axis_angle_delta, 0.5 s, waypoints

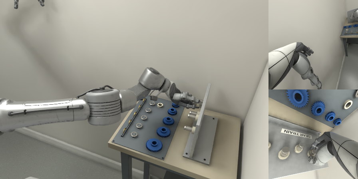R 894 -332 139, 60 -80 0, 40 30 -86, 21, tips 16 32 134, 25 70 135, 6 69 135, -11 47 60. L 396 405 450, 0 0 -100, -100 0 0, 104, tips 9 10 133, 25 -112 135, 6 -113 135, -11 -113 131. Base. Camera 280 -862 758, 40 71 -58, 87 -49 0

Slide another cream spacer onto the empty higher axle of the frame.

right position: 0.8 -1.1 0.0; rotation: 0.17 -0.48 0.86 0.1; gripper: 0.6; thumb: -0.2 1.8 -0.6; index: -0.2 -1.1 -0.3; middle: 0.0 -0.7 -0.3; ring: 0.0 -0.1 0.0
left position: 0.0 0.0 0.0; rotation: 0.58 -0.81 -0.04 0.1; thumb: 0.0 0.0 0.0
